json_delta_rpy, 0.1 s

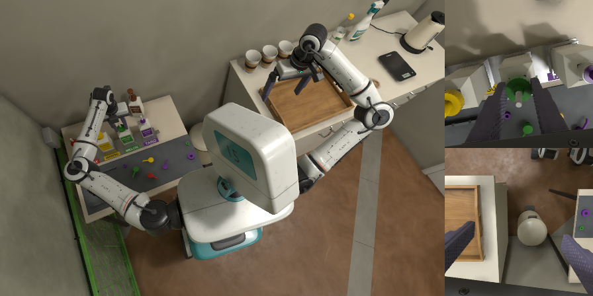R 360 -289 521, 0 0 -100, 0 100 0, 128. L 558 356 168, 0 0 -100, 8 -100 0, 36. Base. Camera -61 159 1231, 34 -22 -91, -29 -95 12

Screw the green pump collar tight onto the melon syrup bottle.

{"left": {"grip": 0.41}}
